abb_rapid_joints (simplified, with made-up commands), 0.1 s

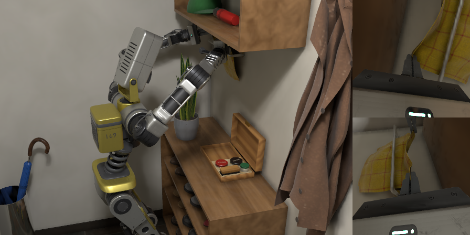R joints 137 7 -122 73 -27 -7 -110, 586 131 585, 65 76 7, -16 4 99, 2. L joints 140 58 -126 71 18 26 4, 612 338 617, 81 -54 23, 24 -6 -97, 2. Torso joints 405. Base. Camera -353 -1560 1054, 34 85 -41, 93 -37 -1
T_ROB_R: MoveAbsJ [137.3,7.2,-121.5,73.2,-27.1,-7.4,-109.9], v10, fine, tool0;
T_ROB_R: g_MoveTo 1.9;
T_ROB_L: MoveAbsJ [140.1,58.0,-125.9,70.6,18.0,25.6,4.1], v10, fine, tool0;
T_ROB_L: g_MoveTo 1.9;
Set_torso [405.1];
Set_base [0.0,0.0,0.0];

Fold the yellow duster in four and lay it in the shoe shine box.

T_ROB_R: MoveAbsJ [138.5,17.4,-119.9,81.0,-30.7,-5.5,-111.1], v500, fine, tool0;
T_ROB_R: g_MoveTo 0.2;
T_ROB_L: MoveAbsJ [145.7,55.3,-129.8,80.5,16.5,14.9,11.0], v400, fine, tool0;
T_ROB_L: g_MoveTo 0.0;
